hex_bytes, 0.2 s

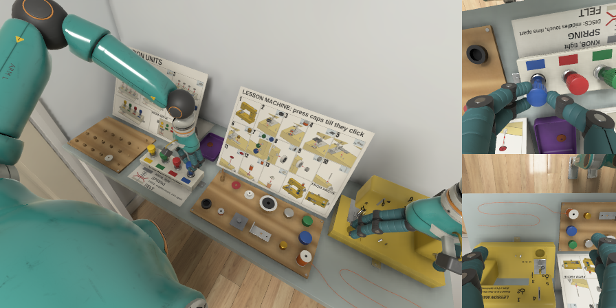R 339 411 142, 0 100 0, -90 0 44, 126, tips 0 -75 146, 12 74 147, -12 74 147. L -105 571 451, 1 100 0, -76 0 65, 16, tips 0 17 144, 12 -16 146, -12 -17 146. Base. Camera 656, 4 75 66, 100 -6 0

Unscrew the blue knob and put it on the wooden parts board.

8008008008008008000008008008008008008008008008008028567857FE80B862FC6800800800800800800800800800800800800
